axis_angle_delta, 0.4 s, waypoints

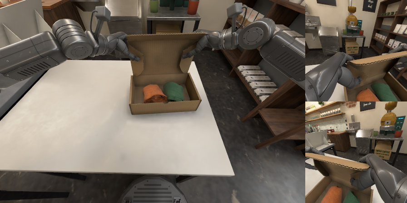R 600 -125 179, 3 71 -70, 98 13 17, 27, tips 14 24 124, 21 66 125, 4 65 126, -13 66 122, -28 63 109. L 586 62 177, 15 -69 -71, -99 -4 -17, 28, tips 13 -24 124, 21 -67 125, 4 -67 125, -12 -65 122, -28 -64 109. Base. Head 0 43. Camera 147 0 423, 62 0 -78, 0 -100 0

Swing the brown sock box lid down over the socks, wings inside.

right position: -3.4 -0.4 -1.4; rotation: -0.03 -0.94 0.34 15.3; gripper: 2.5; thumb: 0.0 0.1 0.0; index: 0.0 0.0 0.0; middle: 0.0 -0.1 0.0; ring: 0.0 0.0 0.0; little: 0.0 0.0 0.0
left position: -3.6 -0.9 -1.3; rotation: 0.16 -0.93 -0.34 15.0; gripper: 2.7; thumb: 0.2 -0.1 0.0; index: 0.0 0.1 0.0; middle: 0.0 0.0 0.0; ring: 0.0 0.1 0.0; little: 0.0 -0.1 0.0
base: 0.0 0.0 0.0
